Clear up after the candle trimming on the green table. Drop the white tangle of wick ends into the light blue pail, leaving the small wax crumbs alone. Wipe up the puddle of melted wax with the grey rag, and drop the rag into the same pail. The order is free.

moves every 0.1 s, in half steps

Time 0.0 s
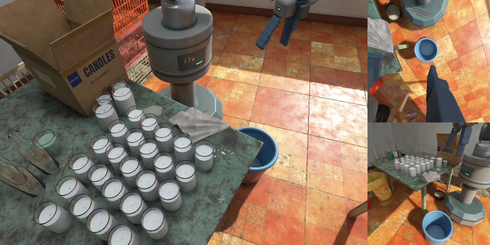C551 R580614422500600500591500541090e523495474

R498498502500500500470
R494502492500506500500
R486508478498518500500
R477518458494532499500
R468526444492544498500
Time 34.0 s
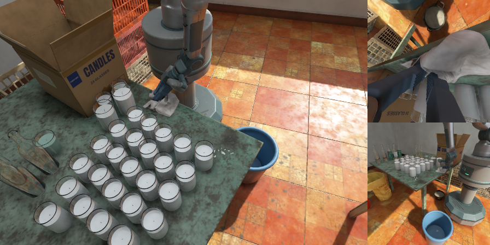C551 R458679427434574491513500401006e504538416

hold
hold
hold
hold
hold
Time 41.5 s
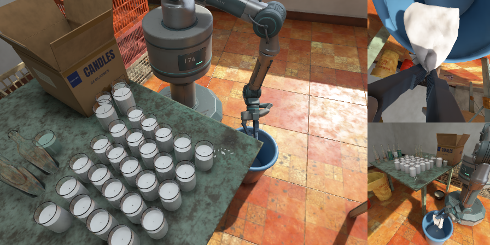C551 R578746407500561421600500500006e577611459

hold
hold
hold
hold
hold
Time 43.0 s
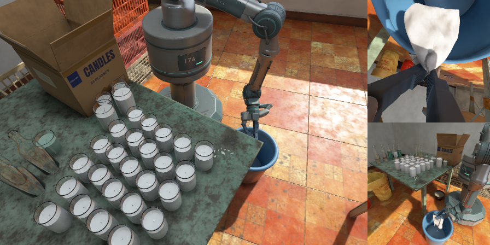C551 R578746407500561421600500500006e577612459

hold
hold
hold
hold
hold
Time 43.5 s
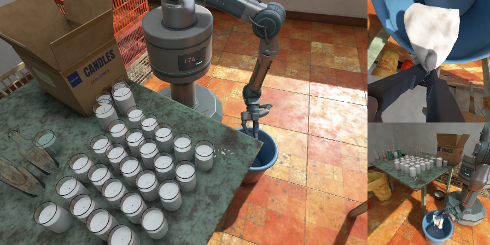C551 R578746407500561421600500500006e577612459

hold
R498496500500500500540
R498496500500500500540
R500498500500500500540
R500498500500500500540
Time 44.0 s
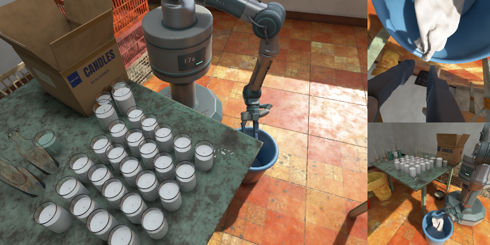C551 R578746407499561421600500499033e577612459

R500498500500500500528
hold
hold
hold
R499490506502498498500
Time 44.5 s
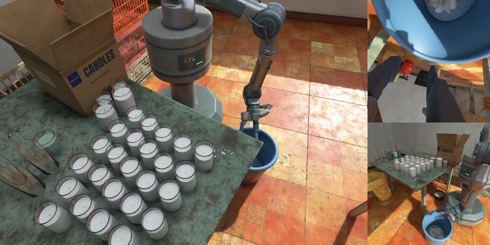C551 R578746407500562421600500500061e577612459

R499476514508498500500
R498456526516496500500
R499436539525494499500
R499422549531494501500
R500414555533492501500
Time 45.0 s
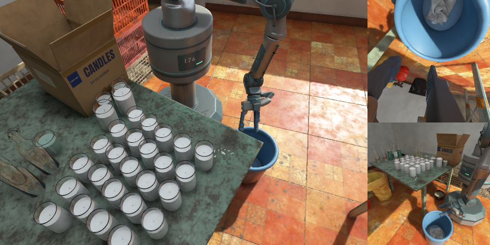C551 R578732416503576435600500505061e579592458

R500412555534492504500
R500416553532492503500
R500426547528492502500
R498444536522494503500
R499462524516496504500
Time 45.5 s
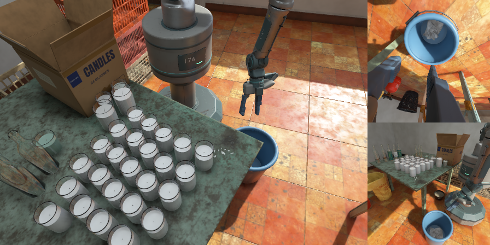C551 R578715427506588453599500511061e576563457

hold
hold
R498498500
hold
hold
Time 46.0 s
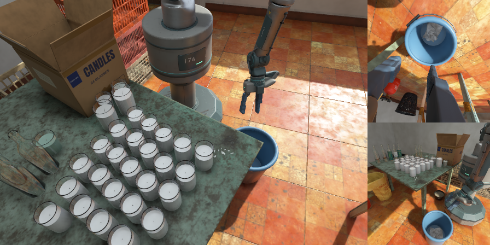C551 R579712428505590456599500512061e576560457

hold
hold
hold
hold
hold
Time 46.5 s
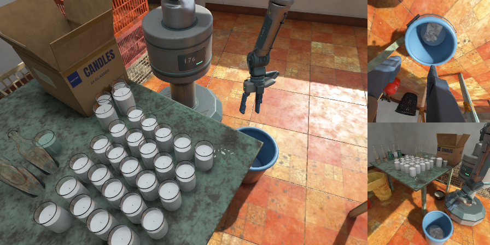C551 R579713428505590456599500512061e576560457

hold
hold
hold
hold
hold
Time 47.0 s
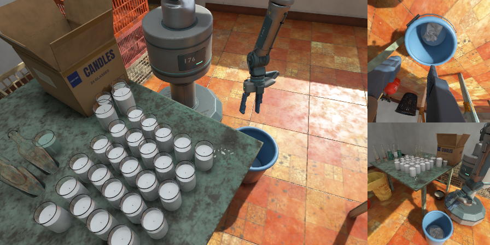C551 R579713428505590456599500512061e576560457

done
